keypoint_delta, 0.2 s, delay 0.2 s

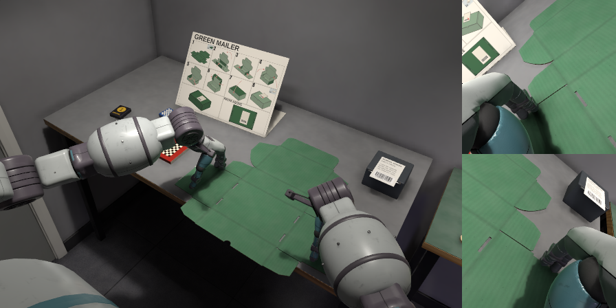R 278 868 636, -4 98 -17, 62 16 77, 119, tips 21 -14 152, 30 130 154, 6 131 154. L -62 868 893, -15 99 -9, -59 -16 -79, 119, tips 21 14 152, 30 -130 154, 6 -129 155. Base. Camera 900, 1 66 75, 100 -2 0

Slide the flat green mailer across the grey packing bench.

R480502467504499496496501502t500500500i500500500m500500500 L472502458504497494497502498t500500500i500500500m500499499 B500500500
